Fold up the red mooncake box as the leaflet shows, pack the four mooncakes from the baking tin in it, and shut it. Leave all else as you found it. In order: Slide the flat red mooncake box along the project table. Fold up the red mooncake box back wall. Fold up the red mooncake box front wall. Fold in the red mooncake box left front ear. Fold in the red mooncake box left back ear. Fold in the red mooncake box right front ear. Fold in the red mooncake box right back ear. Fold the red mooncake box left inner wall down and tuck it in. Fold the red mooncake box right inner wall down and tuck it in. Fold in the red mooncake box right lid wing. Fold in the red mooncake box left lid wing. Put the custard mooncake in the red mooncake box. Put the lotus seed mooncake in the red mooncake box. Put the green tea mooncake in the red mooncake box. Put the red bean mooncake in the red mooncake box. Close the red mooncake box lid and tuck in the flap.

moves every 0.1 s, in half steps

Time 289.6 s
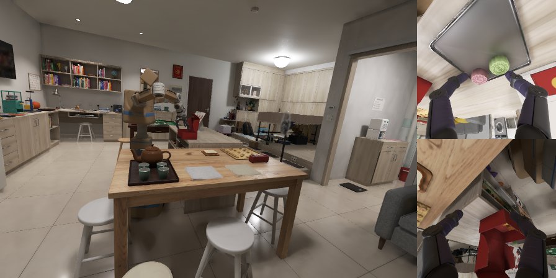C512 R447568656517590539408500539089t500447646i500553647e406489584 L433583827533594493515502599071t500544646i500457646e357502834

L510506563502516492500
L502500520503506496500
hold
hold
hold
hold
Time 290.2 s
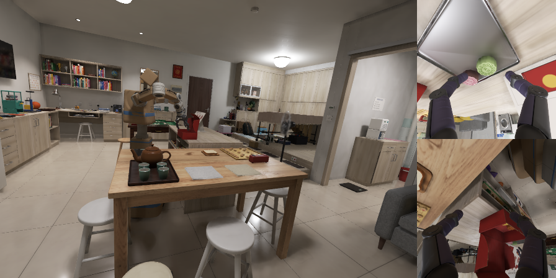C512 R447568656517590539408500539089t500447646i500553647e406489584 L434585835536593492522500598071t500544646i500457646e356503834

L500496496
L501496493
L501496493
hold
L498496496
hold
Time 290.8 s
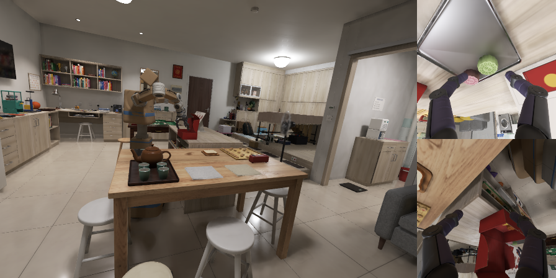C512 R447568656517590539408500539089t500447646i500553647e406489584 L435585834536593492522500598071t500544646i500457646e356503834

L499500498
L506518499
L513536499
L515540498
L511530496
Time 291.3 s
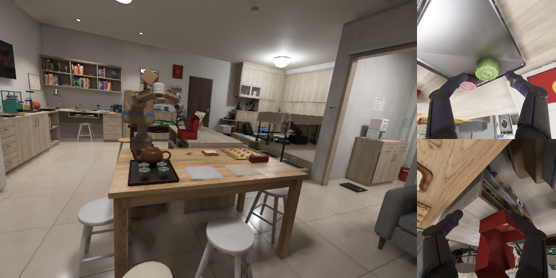C512 R447568656517590539408500539089t500447646i500553647e406489584 L437592834536593492522500598071t500544646i500457646e360505833

L509526495
L509522495
hold
hold
L497496499
Lt500495500i500505500
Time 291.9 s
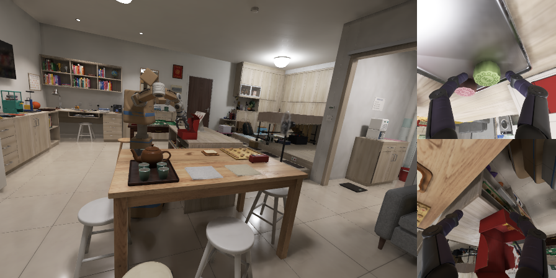C512 R447568656517590539408500539089t500447646i500553647e406489584 L439596834536593492522500598071t500544646i500457646e363508832

hold
Lt500495500i500505500
Lt500495500i500505500
Lt500495500i500505500
Lt500495500i500505500
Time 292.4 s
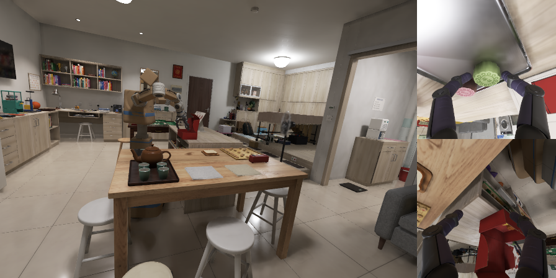C512 R447568656517590539408500539089t500447646i500553647e406489584 L439596834536593492522500598055t500536646i500464647e363508832

Lt500495500i500505500
Lt500495500i500505500
Lt500495500i500505500
Lt500499500i500501500
Lt500497499i500506499
Lt500494498i500509498
hold
Lt500494499i500509498
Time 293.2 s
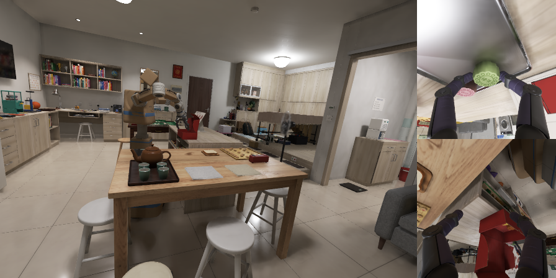C512 R447568656517590539408500539089t500447646i500553647e406489584 L439596834536593492522500598046t500531646i500469646e363508832

hold
hold
hold
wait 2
L497494499
hold
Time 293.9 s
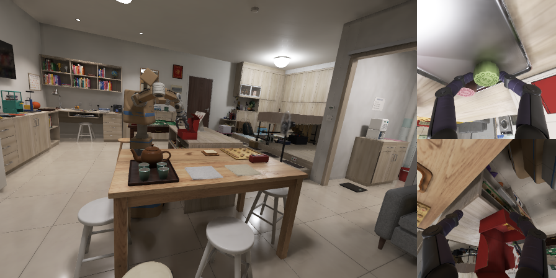C512 R447568656517590539408500539089t500447646i500553647e406489584 L439596834536593492522500598044t500530646i500470646e363508832

hold
L499492498
L498474496
L497450490
L493430467500496500500
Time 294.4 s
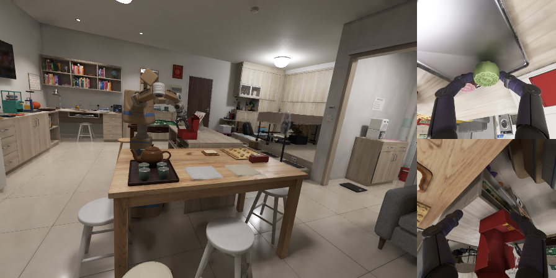C512 R447568656517590539408500539089t500447646i500553647e406489584 L439591834537593492522500598044t500530646i500470646e362506833

L487424443500490504500e495464498
L481442417500484509500e508468493
L476466399500478512500e521476488
L474480391498474513500e535478481
L472482392498474513500e546474472
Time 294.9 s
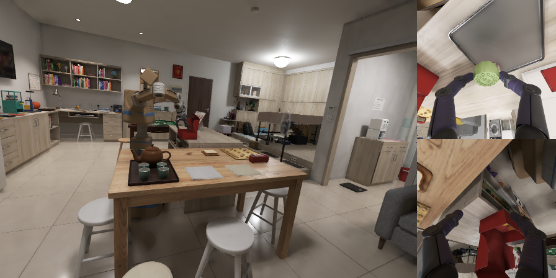C512 R447568656517590539408500539089t500447646i500553647e406489584 L434579813531595497506501600044t500530646i500470646e363498831

L472482392498476513500
L471480390499474514500
L471482390499474514500
L473482389498474513500e570462436
L476482390498476513500e567454427
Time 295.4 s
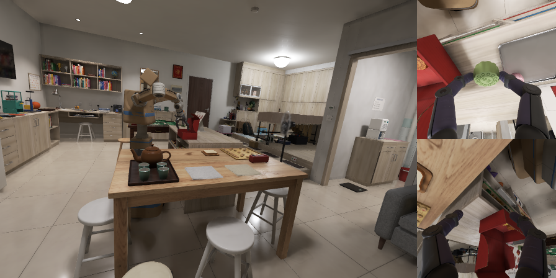C512 R447568656517590539408500539089t500447646i500553647e406489584 L428576788522598503485501599044t500530646i500470646e378491820

L480484390499478510500e565452414
L498490394498486505500e558462411
L519492398500494500500e556478407
L534496397500500496500e554492407
L541498400501504493500
